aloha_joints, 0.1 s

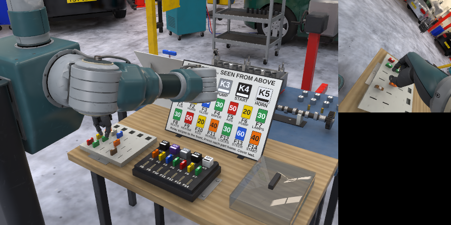R joints 73 11 -105 98 69 -38 3, 377 199 945, -1 0 -100, 0 100 0, 5, tips 15 32 124, 16 61 125, 6 43 74, -10 40 66, -21 39 59. Torso joints 833. Base. Camera -364 -674 1610, 70 53 -47, 59 -81 -4
[1.272, 0.197, -1.831, 1.713, 1.197, -0.664, 0.052, 0.05, 0.015, 0.032, 0.124, 0.016, 0.061, 0.125, 0.006, 0.043, 0.074, -0.010, 0.040, 0.066, -0.021, 0.039, 0.059, 0.833, 0.000, 0.000, 0.000]

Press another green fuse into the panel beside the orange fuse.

[1.233, 0.076, -1.840, 1.592, 1.171, -0.648, 0.072, 0.05, 0.015, 0.032, 0.124, 0.015, 0.061, 0.125, 0.007, 0.043, 0.074, -0.010, 0.040, 0.066, -0.021, 0.039, 0.059, 0.833, 0.000, 0.000, 0.000]
